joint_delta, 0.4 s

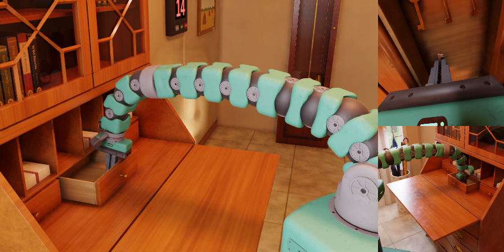R joints -15 27 -10 5 5 24 78, 703 394 28, 12 12 -99, 70 70 17, 5. Torso joints 298. Camera -434 693 604, 83 -43 -34, -46 -89 0

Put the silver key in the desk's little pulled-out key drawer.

R500501500500499499500496
